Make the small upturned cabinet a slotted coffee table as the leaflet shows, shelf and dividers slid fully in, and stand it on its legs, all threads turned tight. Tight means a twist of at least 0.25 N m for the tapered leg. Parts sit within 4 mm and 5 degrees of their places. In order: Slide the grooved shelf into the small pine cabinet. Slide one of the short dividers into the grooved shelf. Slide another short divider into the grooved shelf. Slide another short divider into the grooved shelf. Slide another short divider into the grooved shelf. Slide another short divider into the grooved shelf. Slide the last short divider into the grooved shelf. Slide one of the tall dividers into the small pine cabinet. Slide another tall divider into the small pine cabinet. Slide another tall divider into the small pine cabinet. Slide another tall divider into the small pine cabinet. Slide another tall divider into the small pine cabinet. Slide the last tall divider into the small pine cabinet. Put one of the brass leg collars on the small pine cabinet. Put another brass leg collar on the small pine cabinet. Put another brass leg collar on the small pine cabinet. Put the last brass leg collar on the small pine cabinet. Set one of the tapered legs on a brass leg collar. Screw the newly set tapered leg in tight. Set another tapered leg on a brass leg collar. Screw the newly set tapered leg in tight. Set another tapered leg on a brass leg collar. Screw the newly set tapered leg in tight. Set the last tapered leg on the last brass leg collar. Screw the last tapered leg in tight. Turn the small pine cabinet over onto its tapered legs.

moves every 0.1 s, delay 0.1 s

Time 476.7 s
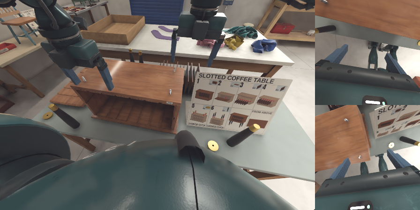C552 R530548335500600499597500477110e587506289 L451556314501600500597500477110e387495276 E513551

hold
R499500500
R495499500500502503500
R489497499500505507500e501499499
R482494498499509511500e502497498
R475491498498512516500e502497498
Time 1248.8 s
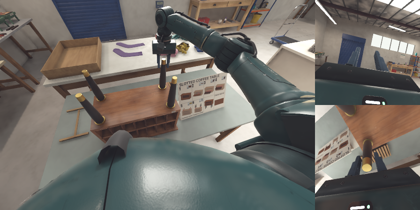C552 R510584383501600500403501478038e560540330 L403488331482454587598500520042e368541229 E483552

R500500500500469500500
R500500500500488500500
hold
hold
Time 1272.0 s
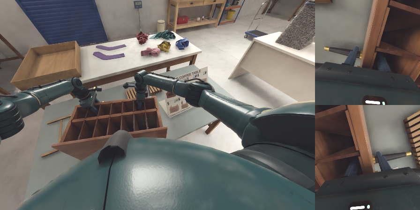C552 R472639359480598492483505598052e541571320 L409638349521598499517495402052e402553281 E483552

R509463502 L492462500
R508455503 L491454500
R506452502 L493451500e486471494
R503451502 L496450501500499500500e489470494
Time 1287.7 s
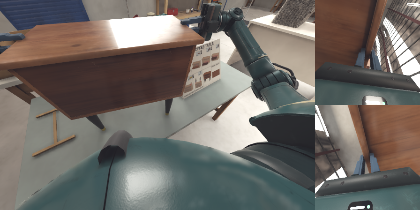C552 R524533367404501472501600500016e595559314 L405532334596500528500400500016e379556252 E483552

R500495496 L506494498e501503501
R500496496 L506495498
R500498497 L506496499
R500498497
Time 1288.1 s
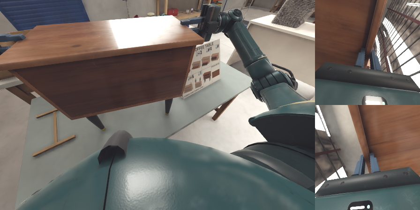C552 R524533367404500473500600500016e594559314 L405532334596500528500400499016e379557253 E483552

hold
hold
R500503496500499500530 L506497499499500500530
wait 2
L506501500
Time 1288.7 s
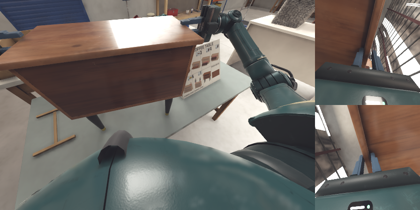C552 R524533367404500472500600500030e594560315 L405530334596500529500400499033e379556253 E483552

R499501500500500500500
hold
R503500501 L502502500500501500500
R511500501 L495502496
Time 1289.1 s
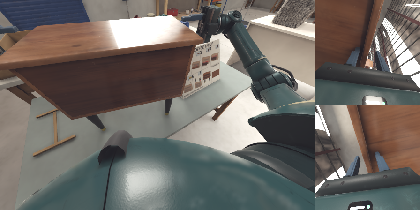C552 R524533367404500472500600500046e595560314 L405530333596500528500400500045e379556253 E483552

R521499503 L485500492
R527499506 L474499490
R527498507 L472499491
R523499507 L477499494
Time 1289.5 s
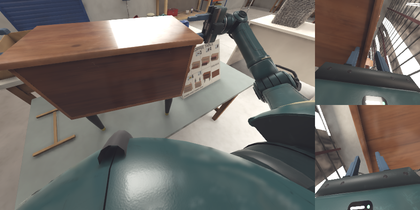C552 R533533369404500472500600500046e596558314 L397531330596500528500400500046e378554252 E483552

R515500504 L486499496
R506500502 L494500498
hold
hold
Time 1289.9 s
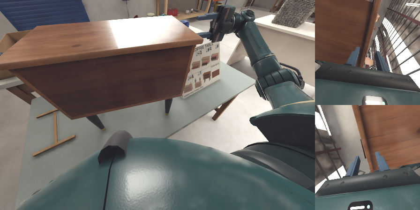C552 R538533370404500472500600500046e596557314 L392531329596500528500400499046e378553253 E483552

hold
hold
hold
hold
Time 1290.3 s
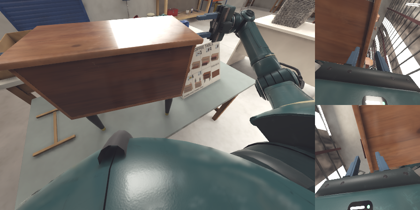C552 R538533370404500472500600500046e596557314 L392531329596500528500400500046e378553253 E483552

hold
hold
hold
hold
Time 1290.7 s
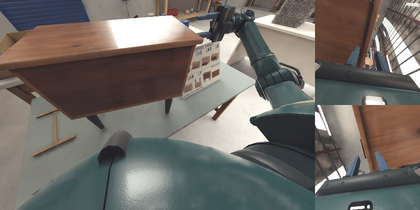C552 R538533370404500472500600500046e596557314 L392531329596500528500400500046e378553253 E483552

done
